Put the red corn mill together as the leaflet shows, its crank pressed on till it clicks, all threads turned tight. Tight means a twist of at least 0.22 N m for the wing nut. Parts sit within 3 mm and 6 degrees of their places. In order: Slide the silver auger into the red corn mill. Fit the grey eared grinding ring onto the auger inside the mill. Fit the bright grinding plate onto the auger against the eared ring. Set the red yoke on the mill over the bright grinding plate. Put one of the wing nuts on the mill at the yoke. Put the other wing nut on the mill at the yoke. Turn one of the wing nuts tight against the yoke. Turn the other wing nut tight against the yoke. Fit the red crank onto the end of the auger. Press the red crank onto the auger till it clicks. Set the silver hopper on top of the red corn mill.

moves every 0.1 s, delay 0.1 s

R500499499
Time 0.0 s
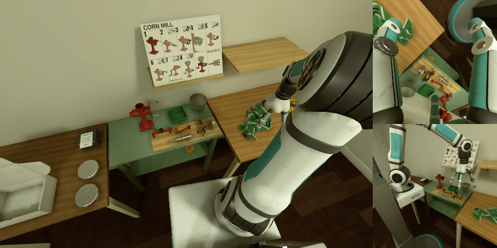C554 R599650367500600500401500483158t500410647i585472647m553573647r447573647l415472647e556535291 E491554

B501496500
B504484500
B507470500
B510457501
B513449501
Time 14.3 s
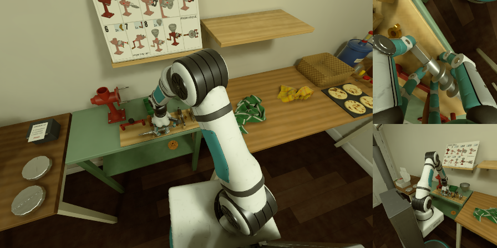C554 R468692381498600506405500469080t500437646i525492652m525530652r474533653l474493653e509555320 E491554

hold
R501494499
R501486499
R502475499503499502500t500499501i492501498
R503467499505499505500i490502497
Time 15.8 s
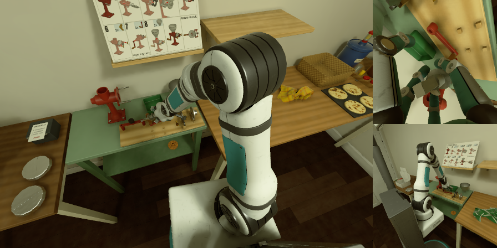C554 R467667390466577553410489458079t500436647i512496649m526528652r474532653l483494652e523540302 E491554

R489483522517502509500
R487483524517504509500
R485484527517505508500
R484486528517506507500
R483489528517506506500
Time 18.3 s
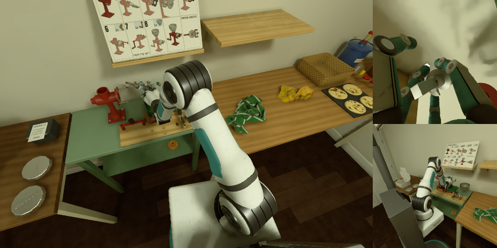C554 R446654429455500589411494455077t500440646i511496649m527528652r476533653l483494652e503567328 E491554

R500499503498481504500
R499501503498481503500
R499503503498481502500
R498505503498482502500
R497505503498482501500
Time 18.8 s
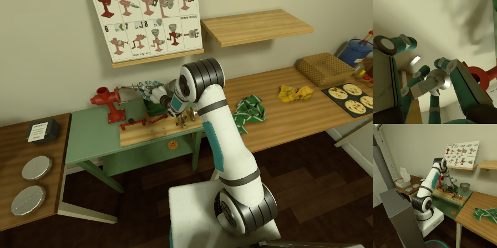C554 R444655430427500568432487428076t500440646i511496649m527527652r476532653l483494652e513569335 E491554

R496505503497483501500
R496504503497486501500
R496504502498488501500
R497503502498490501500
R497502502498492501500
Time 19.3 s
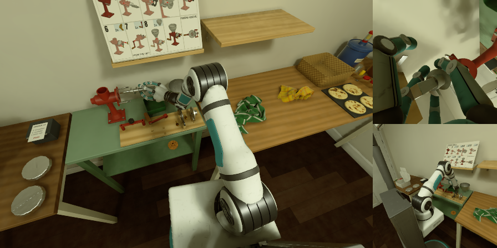C554 R441659431411501546454482413076t500440646i511496649m527527652r476532653l483494652e518577342 E491554

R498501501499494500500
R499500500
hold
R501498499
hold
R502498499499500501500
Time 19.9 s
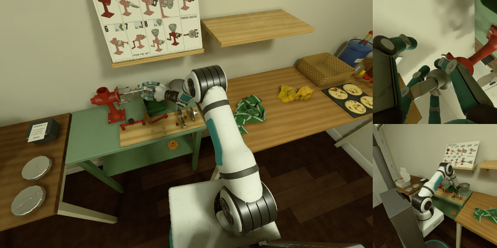C554 R439660432408502540461481410076t500440646i511496649m527527652r476532653l483494652e518580344 E491554

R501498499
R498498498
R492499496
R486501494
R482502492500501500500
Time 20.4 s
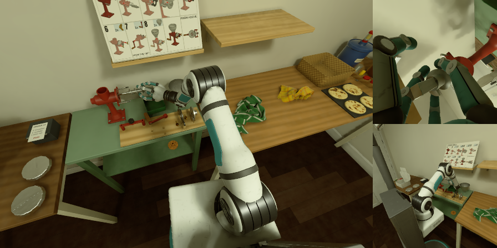C554 R437660431408502540461480410076t500440646i511496649m527527652r476532653l483494652e517580344 E491554

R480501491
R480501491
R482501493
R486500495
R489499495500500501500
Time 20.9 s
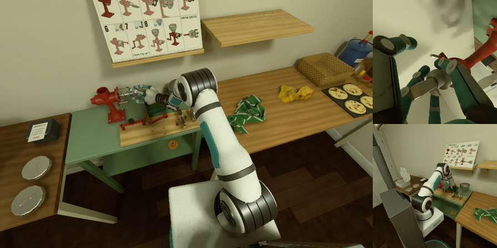C554 R426662427409502540460481410076t500440646i511496649m527527652r476532653l483494652e511582342 E491554

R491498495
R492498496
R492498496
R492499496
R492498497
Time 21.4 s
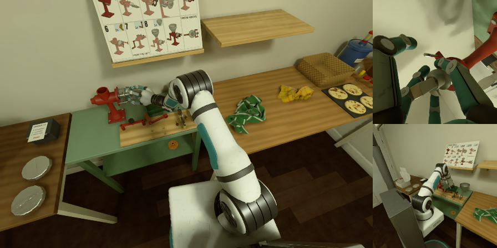C554 R420662425409502540460481410076t500440646i511496649m527527652r476532653l483494652e508583341 E491554

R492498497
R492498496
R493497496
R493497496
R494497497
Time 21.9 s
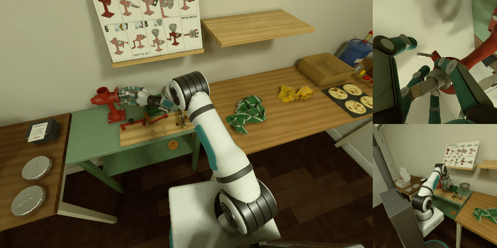C554 R415662424409502540460480410076t500440646i511496649m527527652r476532653l483494652e505583340 E491554

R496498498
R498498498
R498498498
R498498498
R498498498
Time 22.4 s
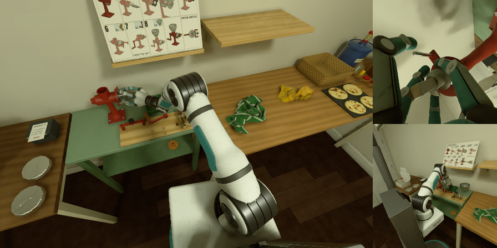C554 R413662423409502540460481410076t500440646i511496649m527527652r476532653l483494652e504583340 E491554

R499498498
hold
hold
Ri508498501m503504500r498502500l492498500
Rm503508498r496506498
Ri508497501m501509498r496507498l492498500
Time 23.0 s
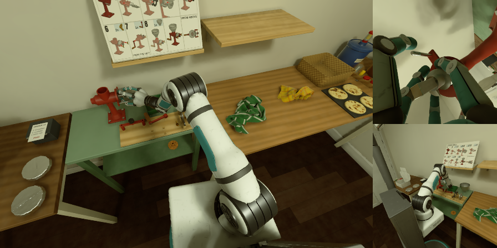C554 R412662423409502540460481410077t500440646i512496649m528528652r476533653l483494652e503584339 E491554

R501499499500500500500i508497500m498511498r497504498l492498500
Ri508497500m496512498r500500499l492498499
Rt500499500i508498500m495511500r501498500l492498499
Rt500497501i508498499m495509502l492497499
Rt500496501i508498499m492501502l492497499
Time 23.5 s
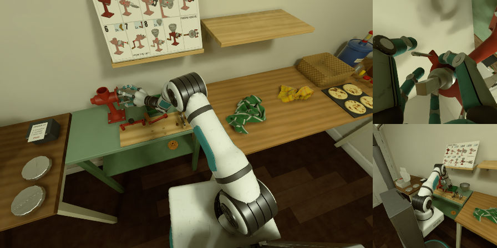C554 R412662423409502541460481410085t500440646i524492649m529536649r473537651l471491651e503584339 E491554

Ri508497499m491496502l492497498
Rt500499500i505498498m493495502
Rm496493502l498500497
Rm500494502l501500498
Rm502496500
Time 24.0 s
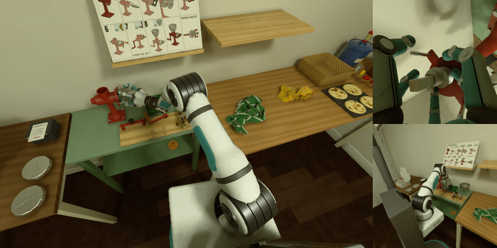C554 R412662422408502540460481410083t500437647i533489647m526532652r473536651l462488648e503584340 E491554

Rm504500499
Rm504507498
Rm501509498
Rm498511498
Rm495513498
